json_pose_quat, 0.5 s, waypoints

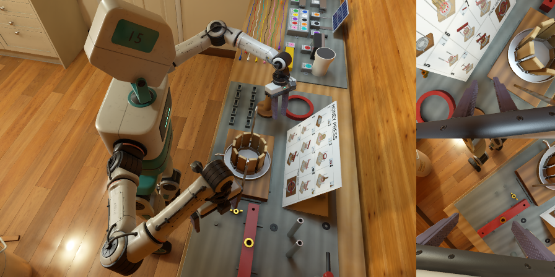R 360 -360 319, 0 0 -100, 79 61 0, 128. L 610 185 196, 14 -23 -96, -84 -55 1, 38. Base. Camera 365 -685 1178, -5 58 -81, 100 9 0
{"right": {"position": [0.360, -0.360, 0.319], "rotation": [0.001, 0.441, 0.897, -0.001], "gripper": 0.128}, "left": {"position": [0.610, 0.185, 0.196], "rotation": [0.066, 0.872, -0.471, 0.116], "gripper": 0.038}, "base": [0.000, 0.000, 0.000]}

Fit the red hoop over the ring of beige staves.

{"right": {"rotation": [0.000, 0.442, 0.897, -0.001]}, "left": {"position": [0.715, 0.307, 0.131], "rotation": [0.054, 0.944, -0.241, 0.220]}}
